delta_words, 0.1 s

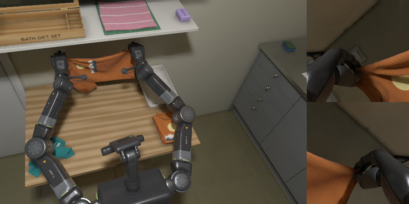R -46 902 1114, -25 58 77, -18 -81 55, 0, tips 16 47 121, 22 60 126, 5 58 125, -13 53 122, -28 55 109. L -397 904 1000, -25 58 77, 18 81 -56, 0, tips 16 -45 122, 20 -59 125, 4 -59 125, -13 -53 122, -27 -56 109. Base. Camera 1244, 7 77 63, 100 -9 0

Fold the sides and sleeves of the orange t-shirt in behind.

R right 3 down 18 near 12 tipnear 2 tipright 1t503520490i498483493m500493497l500500500 L right 3 down 17 near 12 tipnear 2 tipright 1t503478489i499517493m500508497l500500500 B500500500
